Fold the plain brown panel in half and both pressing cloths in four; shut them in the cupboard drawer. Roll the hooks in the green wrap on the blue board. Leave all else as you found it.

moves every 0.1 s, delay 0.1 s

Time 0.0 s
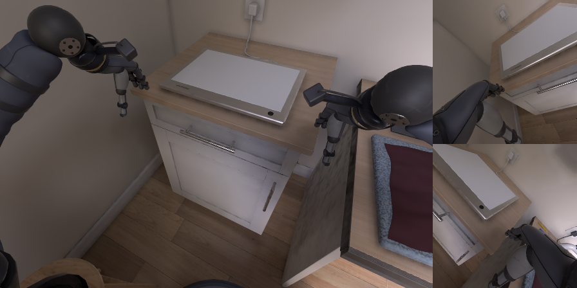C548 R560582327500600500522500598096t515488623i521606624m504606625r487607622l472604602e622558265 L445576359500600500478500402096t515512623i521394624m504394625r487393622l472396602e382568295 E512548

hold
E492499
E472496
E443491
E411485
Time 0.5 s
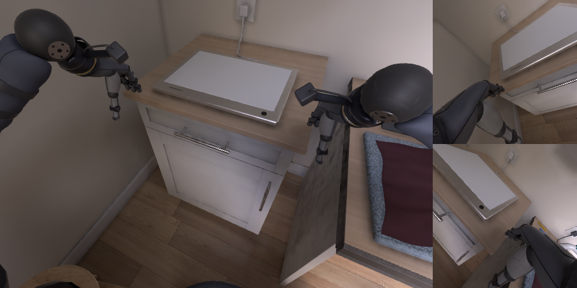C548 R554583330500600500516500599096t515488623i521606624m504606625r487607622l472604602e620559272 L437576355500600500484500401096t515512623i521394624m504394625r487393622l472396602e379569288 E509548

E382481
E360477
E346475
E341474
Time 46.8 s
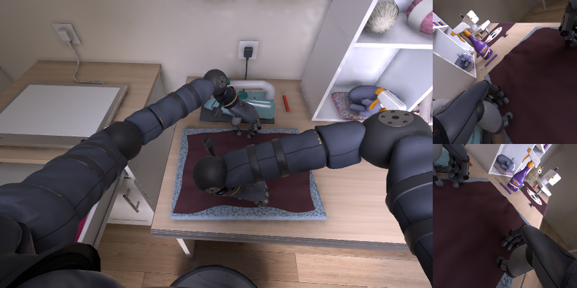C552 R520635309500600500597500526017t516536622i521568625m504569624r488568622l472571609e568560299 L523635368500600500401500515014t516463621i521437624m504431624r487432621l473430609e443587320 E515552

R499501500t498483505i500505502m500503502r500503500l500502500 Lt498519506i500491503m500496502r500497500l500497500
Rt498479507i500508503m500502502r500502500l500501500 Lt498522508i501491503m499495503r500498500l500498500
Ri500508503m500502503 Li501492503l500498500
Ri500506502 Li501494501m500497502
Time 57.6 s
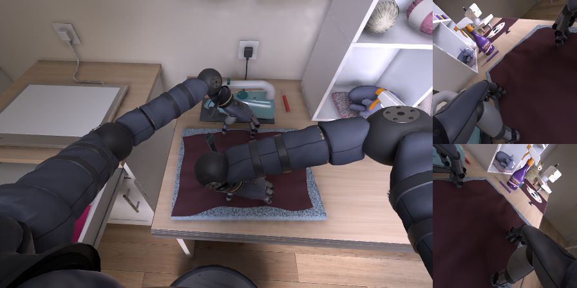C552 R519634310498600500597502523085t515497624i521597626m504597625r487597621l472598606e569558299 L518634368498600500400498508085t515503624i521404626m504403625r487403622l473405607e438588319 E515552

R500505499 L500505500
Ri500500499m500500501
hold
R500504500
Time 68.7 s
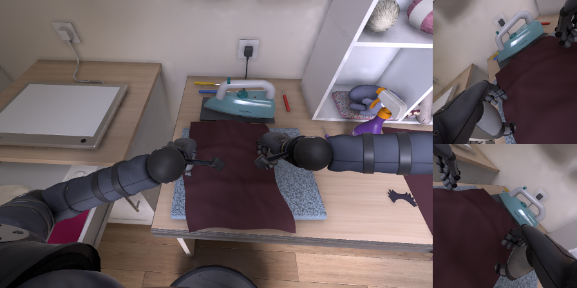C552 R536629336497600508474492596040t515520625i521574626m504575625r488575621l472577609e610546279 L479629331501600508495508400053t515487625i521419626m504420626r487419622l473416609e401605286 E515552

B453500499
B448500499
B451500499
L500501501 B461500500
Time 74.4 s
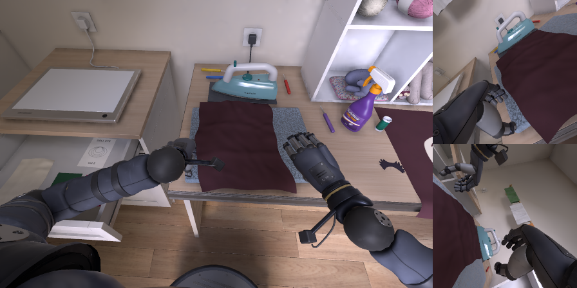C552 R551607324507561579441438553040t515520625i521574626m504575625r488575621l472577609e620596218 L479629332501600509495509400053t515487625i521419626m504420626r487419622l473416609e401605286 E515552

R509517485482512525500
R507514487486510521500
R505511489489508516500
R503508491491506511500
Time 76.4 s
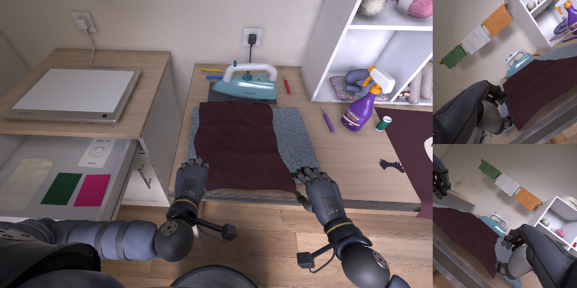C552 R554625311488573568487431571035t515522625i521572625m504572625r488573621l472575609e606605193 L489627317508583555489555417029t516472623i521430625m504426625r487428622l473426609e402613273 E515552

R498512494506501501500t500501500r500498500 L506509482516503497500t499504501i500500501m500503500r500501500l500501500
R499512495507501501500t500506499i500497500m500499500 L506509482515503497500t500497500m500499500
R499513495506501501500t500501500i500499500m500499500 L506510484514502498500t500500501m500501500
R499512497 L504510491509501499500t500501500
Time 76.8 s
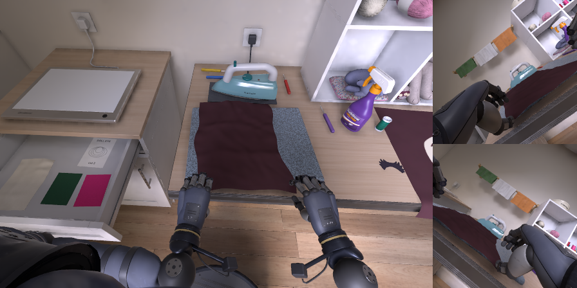C552 R553630308487565575489424564030t515525624i521570625m504571625r488571621l472573609e585613181 L492631309513567573488575434031t515475624i521430626m504428625r487429622l473427609e402615266 E515552

R500511499 L501509498
R500510502 L500509502
R500509502 L500510502500500500500
R500508501 L500509501
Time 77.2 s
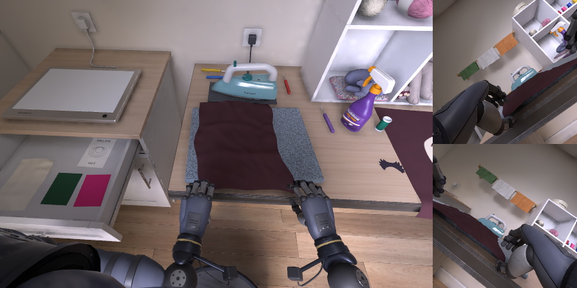C552 R553635308487565575489424564031t515524625i521570625m504571625r488571621l472573609e580615180 L493634309514564575488577437032t515477624i521430626m504430625r487429622l473427609e402615265 E515552

R500508501 L500508501
R500506501 L500505501e501500504
L500502500
hold
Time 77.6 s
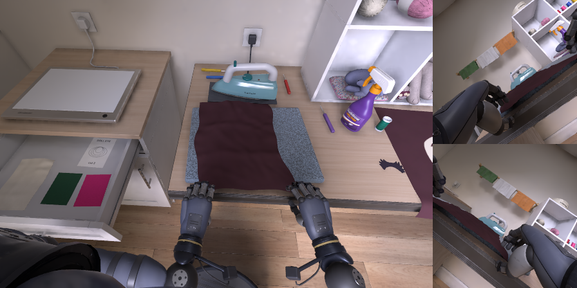C552 R553637309488565575489424564031t515524625i521570625m504571625r488571621l472573609e576616180 L493637309514564575488577437032t515477624i521430626m504430625r487429622l473427609e403615266 E515552

hold
R499499505 L501499505
R498500511 L502499511
R498500514 L503500514
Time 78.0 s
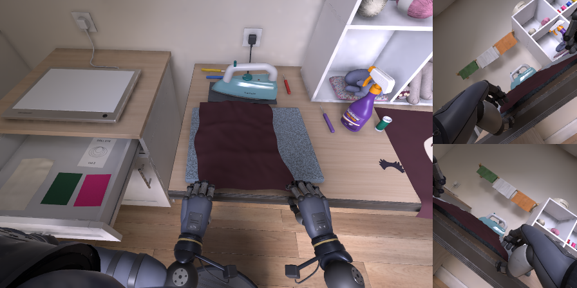C552 R553637310488564575489424564031t515524625i521570625m504571625r488571621l472573609e577616181 L493637311514564575488577437032t515477624i521430626m504430625r487429622l473427609e403615266 E515552

R497500513 L503500514
R498499513 L503500513
R498501517t501505499 L503500514
R498503520t502509499 L503501515
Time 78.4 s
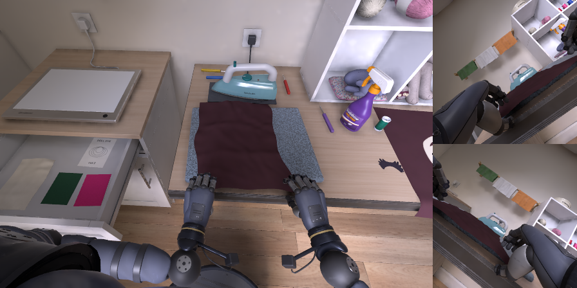C552 R552636315488565575489424564041t514514625i521570625m504571625r488571621l472573609e581618187 L494637317514564576488577437032t515477624i521430626m504430625r487429622l473427609e404615270 E515552

R498505522t502507499i500497500m500497500r500497500l500497500 L503501515t500497500i500503500m500503500r500503500l500504500
R498506521t503516499i500496499m500498500r500494500l500494500 L502501511t501493499i500504499m500501500
Rr500495500 L500501506t500497500i500504500m500503500r500504500
R500507516 Lt500496500i500503500m500501500r500507500l500506500
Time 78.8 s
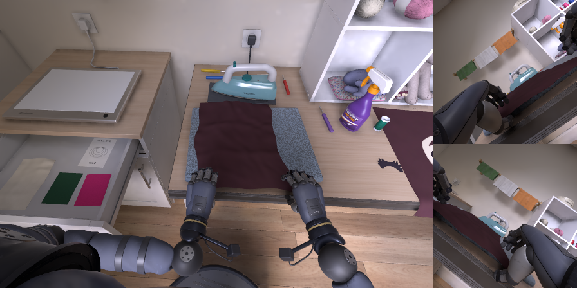C552 R551635318488567573489426567046t511506624i521567625m504569625r488566621l472569609e587617193 L495637321514564576488577437025t515473624i521433625m504432625r487431622l473430609e405615273 E515552

R500506516t504519500 L500500503t501486496i500508498m500504499
R500505516 L501500503t500496500i500504500m500505500
L501500503l500502500
R501505515 Lt499505502i500498501m500501501r500501500l500502500
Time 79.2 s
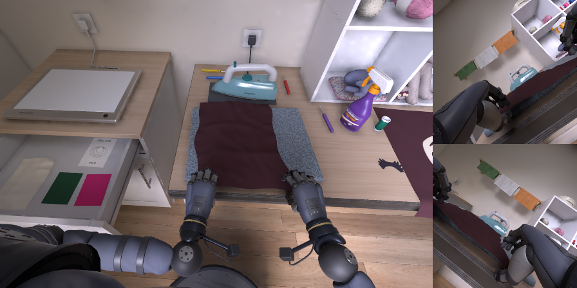C552 R551635317488568572489427567046t511506624i521566624m504569625r488565621l472568609e589617193 L495636321514564576488577437014t515467624i521439625m504437625r487438622l473436609e405615272 E515552

Lt501489497i500506498m500503499r500504500l500505500
Lt500499500i500503500m500503500l500503500
Lt500498501i500503501m500505500r500506500l500505500
Li500502501r500506500l500505500
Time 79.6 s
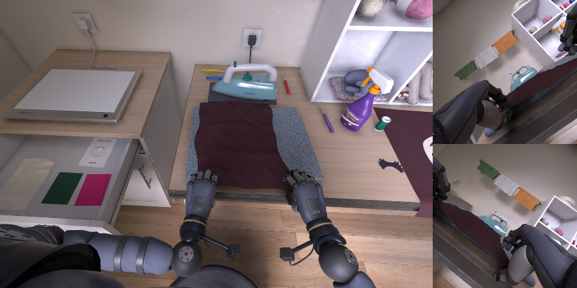C552 R551635317488568572489427567046t512506624i521566624m504569625r488565621l472568609e589617193 L495636321514564576488577437007t516463623i521442625m504439625r487441622l473439609e405615272 E515552

Lt500498501i500505500m500505500r500506500l500505500
Lt500495500i500506500m500505500r500506500l500505500
Lt500495500i500506500m500505500r500506500l500505500
Lt500495500i500506499m500505500r500505499l500505500
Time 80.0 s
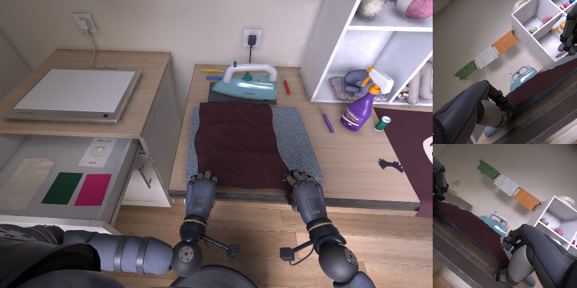C552 R551635317488568572489427567046t512506624i521566624m504569625r488565621l472568609e589617193 L495636321514564576488577437001t515462625i521446626m504445625r487449622l473446609e405615272 E515552

Lt500494500i500507498m500505500l500504500
Lt500492499m500506499l500503500
Lt500489496m500503498
Lt502472487i498516493m501508495
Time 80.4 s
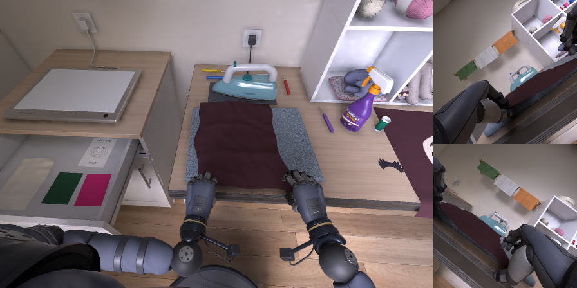C552 R551635317488568572489427567046t512506624i521566624m504569625r488565621l472568609e589617193 L495636321514564576488577437000t515461626i522448626m504448626r487453621l473451609e405615272 E515552

Lt505458476i497525488m501512493
Lt506454472i496527486m501514492
hold
hold
Lt507459474
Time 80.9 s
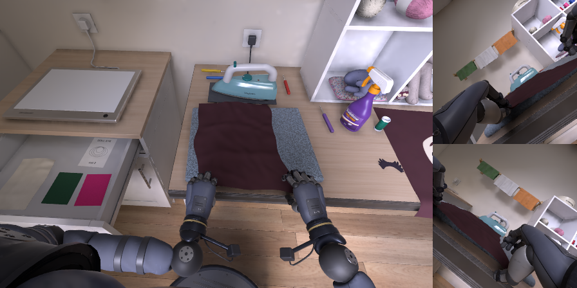C552 R551635317488568573489427567046t512506624i521566624m504569625r488565621l472568609e589617193 L495635321514564576488577437000t515456624i521449626m504449625r487453621l473451609e405615272 E515552

Li497527486
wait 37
L501503505
L501504506
L500504506
L500503505
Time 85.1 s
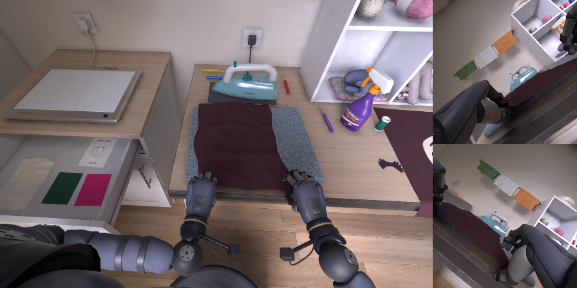C552 R551635317488568573489427567046t512506624i521566624m504569625r488565621l472568609e589617193 L495636321514564576488577437000t515456624i521449626m505449626r487453621l473451609e405615272 E515552

hold
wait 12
R501506506
R503506496
R503504489t503517499
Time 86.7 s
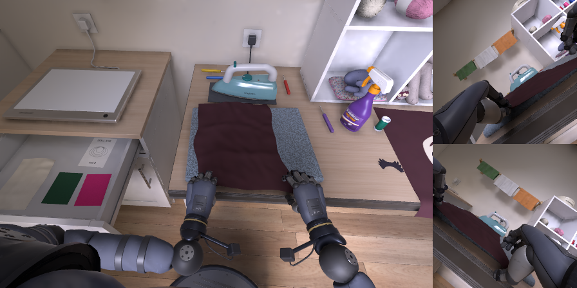C552 R551635316488568573489426567043t512509624i521566624m504569625r488565621l472568609e588617191 L495636321514564576488577437000t515456624i521449626m505449625r487453621l473451609e405615272 E515552

R502500485 Lm500513493
R501499488t501508499i500499500m500499500r500503500l500503500 Lt506461476i497525487m500512494
R501500495t500506499m500498499r500505500l500504500 Lt505464478i497524488m500511494
Rt500499501i500503501m500501500 L501502502t505463478
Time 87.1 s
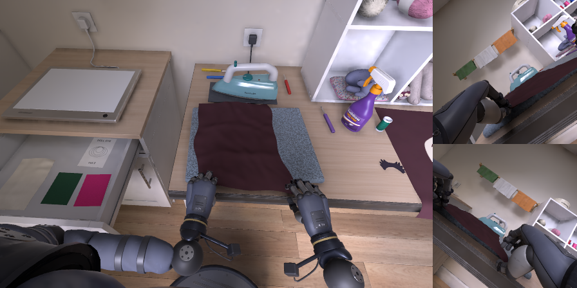C552 R552636310488565575489424564026t515526623i521566624m504568625r488566621l472568609e579616182 L495636321514564576488577437000t515456624i522448626m506449625r487453621l473451609e405615271 E515552

Lt505464480i497524489
Lt504469484i497521491m496510496
Lt503474487i497518492m496509496
L500501501t502479491i498515494m498507497
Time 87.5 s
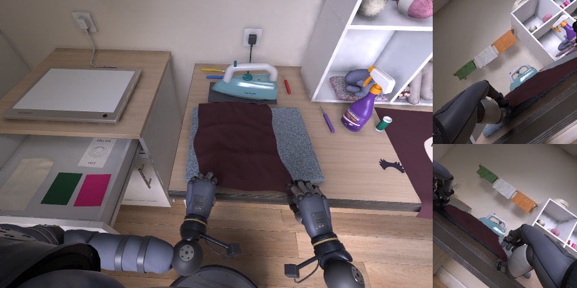C552 R552636310488565575489424564029t515525624i521569625m504569625r488570621l472571609e578616181 L495636321514564575488577437000t515456624i522449626m507449626r487453621l473451609e405615271 E515552

Lt502484494i498511496m501506497
L500502501t501489496i497507497m501504498
Lt501492498i497506498
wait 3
R497500502
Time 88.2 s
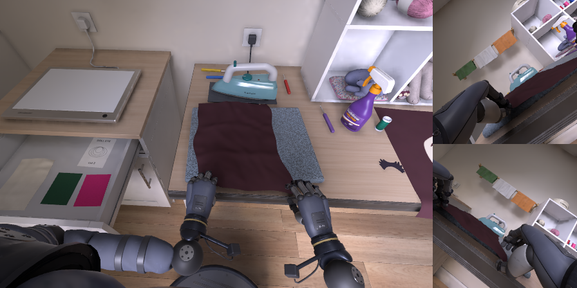C552 R552636310488565575489424564029t515525624i521569625m504569625r488570621l472571609e578616181 L495636321514564576488577437000t514457625i522448626m504448626r487453621l473451609e405615271 E515552

R494501503
R493501503
R494501502 Li498508497
R496500504
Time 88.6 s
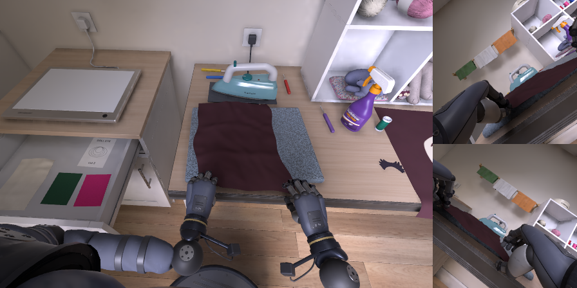C552 R550636311488565575489424564029t515525624i521569625m504569625r488570621l472571609e577617182 L495636321514564575488577437000t514457625i522448626m504448626r487453621l473451609e405615271 E515552

R499500507
R501500508
R501501507
R501500507
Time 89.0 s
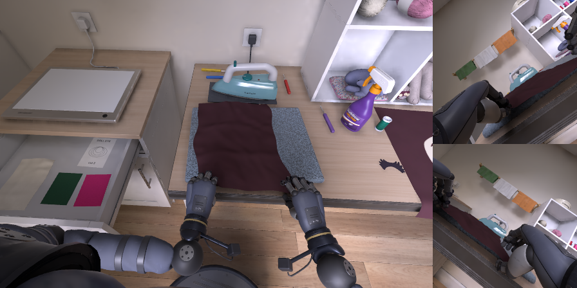C552 R549636313488565575489424564029t515525624i521569625m504569625r488570621l472571609e578618185 L495636321514564575488577437000t514456625i522447626m504448626r487453621l473451609e405615271 E515552

R501500507
R500501507
R500500508
R501500508
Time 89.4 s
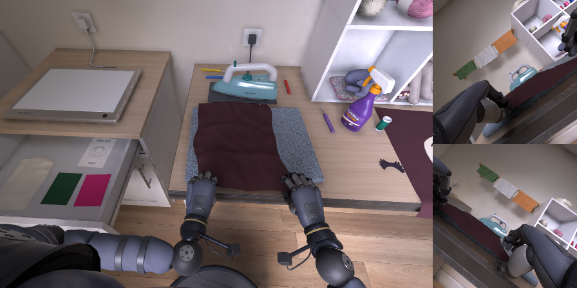C552 R549636316487565575489424564029t515525624i521569625m504569625r488570621l472571609e579619188 L495636321514564576488577437000t514456625i522447626m504448626r487453621l473451609e405615271 E515552

R501500507
R501500507
R500500507
hold
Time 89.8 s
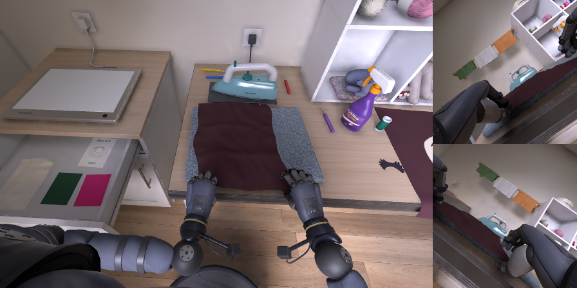C552 R550636319488565575489424564029t515525624i521569625m504569625r488570621l472571609e581620191 L495636321514564575488577437000t514456625i522447626m504448626r487453621l473451609e405615271 E515552

hold
hold
R501500500t500503500i500499500r500494500l500494500
R502500500t501511498i500495499m500498500
R502500500t500505500i500495500m500495500l501496500
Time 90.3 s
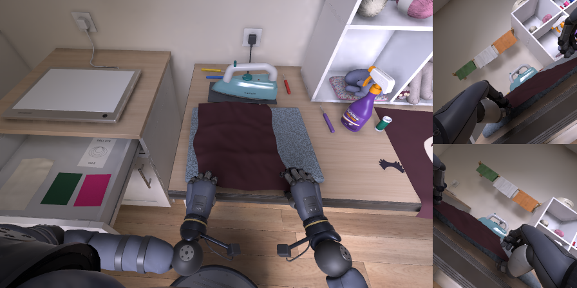C552 R550636320488565575489424564027t515526624i521568625m504569625r488567621l472568609e582620192 L495636321514564576488577437000t514456625i522447626m504448626r487453621l473451609e405615271 E515552

R502500500t499503500i500496500r500496500l501497500
R502499500t499501501i500496500m500495500
R502499500t500501500i500499500m500499500r500496500l500496500
Rt501510497i500494498m500497499r500496500l500496500
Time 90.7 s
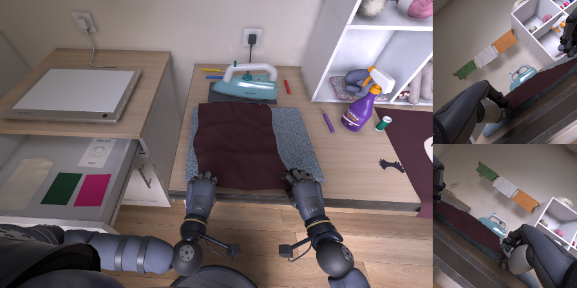C552 R551636319488565575489424564016t515532624i521562625m504563625r488562621l473564609e582619192 L495636321514564576488577437000t514456625i522447626m504448626r487453621l473451609e405615271 E515552

Rt500501500i500499500m500498500r499500500l499500500
Rt500506498i500497499m500498499r500498500l500498500
Rt499498501i500501501m500498500r500497500l500496500
Rt500501501i500498501m500496501r500495500l500495500
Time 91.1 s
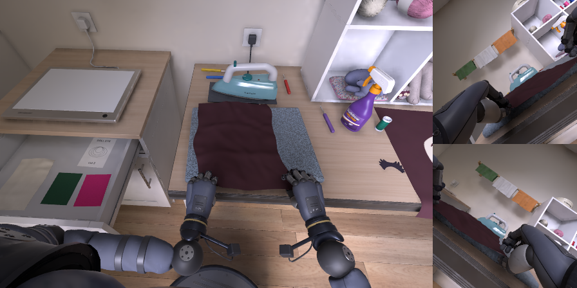C552 R551636319488565575489424564008t515537623i521559624m504561624r487559622l472561609e583619192 L495636321514564576488577437000t514456625i522447626m504448626r487453621l473451609e405615271 E515552

Ri500498501m500497501r500495500l500495500
Rt500502501i500496500m500496500r500495500l500495500
Rt500504500i500494500m500495500r500495500l500494500
Rt500504500m500495500r500495500l500494500
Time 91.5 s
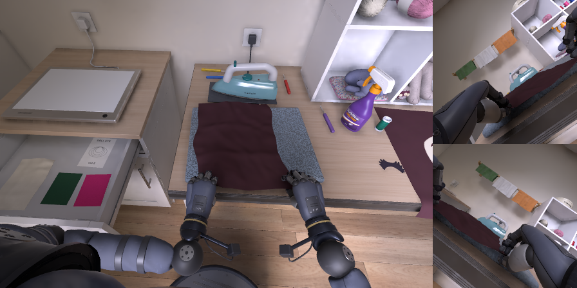C552 R551636319488565575489424564004t515537624i521557625m504557625r487553622l472554609e583619192 L495636321514564576488577437000t514456625i522447626m504448626r487453621l473451609e405615271 E515552

Rt500505500i500494500m500495500r500495500
Rt500505500i500494499m500495500
Rt500506500i500493498m500495500l501499500
Rt500507499m500495499
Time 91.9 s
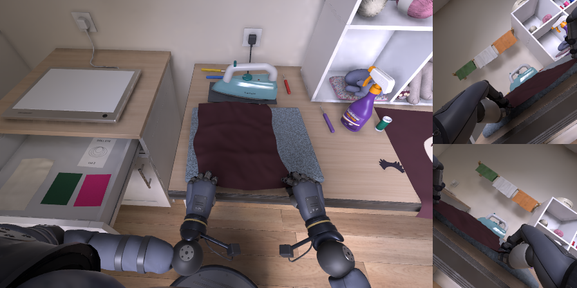C552 R551636319488564575489424564000t515540625i521553626m504551626r487547622l472549609e582619192 L495636321514564576488577437000t514456625i522447626m504448626r487453621l473451609e405615271 E515552

Rt501513495i499491497m500496498
Rt503530486i498482492m501492495
Rt505543474i497474487m501488493
Rt506544472i497472486m501488493
hold
